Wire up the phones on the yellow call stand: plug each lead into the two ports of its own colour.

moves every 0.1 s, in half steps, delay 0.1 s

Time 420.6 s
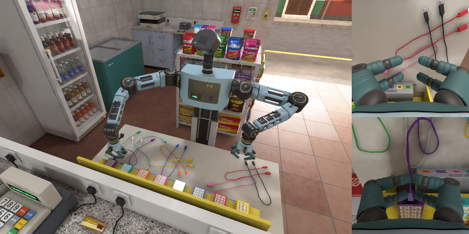C537 R408727447498600498594501465000t519496607i519506607m481511607r481489607e427639514 L597717434500600500593500464025t519521609i519480609m481480609r481520609e663638463

R496500491
hold
hold
R499498496
R500498502
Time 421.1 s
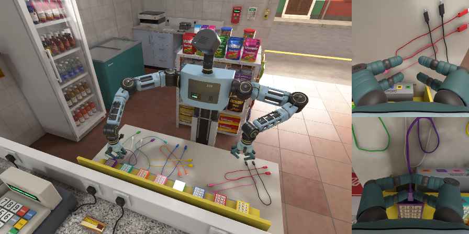C537 R408727447498600498594501465000t519496607i519506607m481511607r481489607e427639514 L597716434500600500593500464025t519521609i519480609m481480609r481520609e663638463

Rt500508492i500485485m500484486r500516486
R502498502t500497499i500498497m500495497r500505497
Rt500489502i500509502m500504502r500496502
Rt500488502i500512502m500506502r500494502
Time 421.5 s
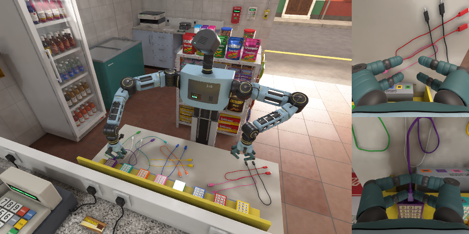C537 R408727447498600498594501465000t519495607i519506607m481511607r481489607e426639514 L597717434500600500593500464025t519521609i519480609m481480609r481520609e663638463

Rt500489503i500513503m500506502r500494502
Rt500495501i500506501
R501498504t500499500m500501500r500499500
Rt500501500
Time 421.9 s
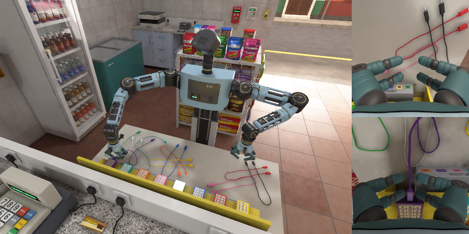C537 R409727446498600499594501465019t519482609i519517609m481517609r481482609e426639514 L597717433500600500593500464025t519521609i519480609m481480609r481520609e663638463

Ri500499500m500499500
hold
hold
R503476504t500496500i500504500m500504500r500497500 L478502492500488500500
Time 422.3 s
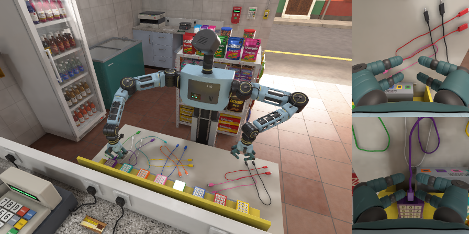C537 R408727447498600499594501465017t519483609i519517609m481517609r481483609e426639515 L597717434500600500593500464025t519521609i519480609m481480609r481520609e663638463

R510452510500504500500 L452506484500474500500
R532432529500532498500r500497500 L409518490500450500500
R554430549500566498500e485464564 L375528506500426500500
R575446564500596498500 L350538527500406500500
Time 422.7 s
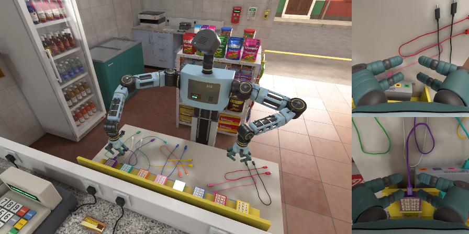C537 R411720449498600499590501457024t519479609i519520609m481520609r481480609e425636518 L588718432500600500598500480025t519521609i519480609m481480609r481520609e660643457

R582468571502612498500 L343542541498392500500
R584486568502620498500 L343544545498384500500
R579496565502622498500 L345544544498380500500
R573498558500622498500 L349544542498378502500
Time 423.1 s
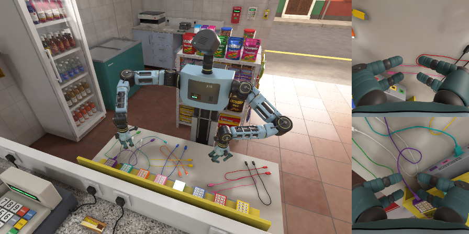C537 R425714461498600500542501409025t519479609i519521609m481521609r481480609e423633533 L560726438501600501589498546025t519521609i519480609m481480609r481520609e635667442

R567500555500622498500e500504543 L351544539498378502500
R563500554500622498500e501502538 L349546540498380502500
R558500552500622498500 L347550540498384502500
R554502551500620498500 L358562538498400502500
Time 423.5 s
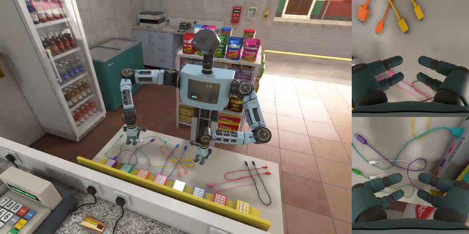C537 R435715469498600500475500403025t519479609i519521609m481521609r481480609e423634540 L535734444501600501540499592025t519521609i519480609m481480609r481520609e611681443

R548506550500620498500 L378572534498420502500
R542514553500622498500 L419572523496450503500
R538524554500622498500 L456564514
R534534555500622498500 L485544507
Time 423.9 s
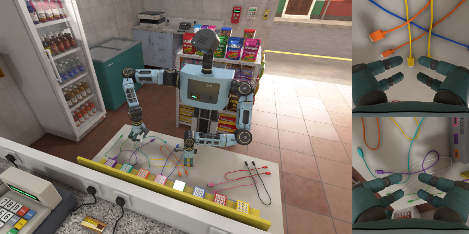C537 R442717477500600500420500441025t519479609i519521609m481521609r481480609e424636547 L518745448501600501506499600025t519521609i519480609m481480609r481520609e594688449

R528544556500620500500 L498528502498498502500
R523556557500620500500
R517566560500622500500
R516576564498622500500
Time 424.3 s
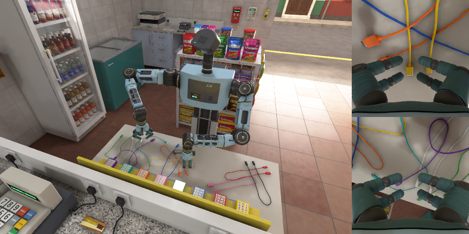C537 R446725486500600500400500504025t519479609i519521609m481521609r481480609e425639553 L517749449500600500505500600025t519521609i519480609m481480609r481520609e594689450

R514582569498620502500
R520590576500610502500
R524592577500596500500
R524582567500566500500
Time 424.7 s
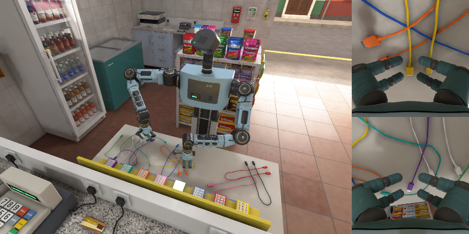C537 R448740498500600500422500563025t519479609i519521609m481521609r481480609e426640555 L518749449500600500505500600025t519521609i519480609m481480609r481520609e594689450

R521564551
R516538532
R511520516
hold
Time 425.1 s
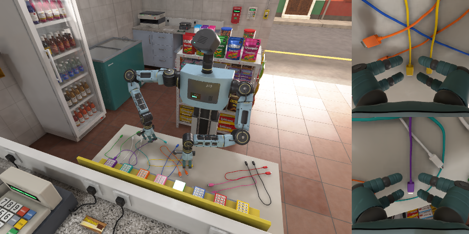C537 R451748504500600500433500574025t519479609i519521609m481521609r481480609e426642554 L518749449500600500505500600025t519521609i519480609m481480609r481520609e594689450

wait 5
R502498500
hold
hold
R500508500
R500518500500502500500e500510490
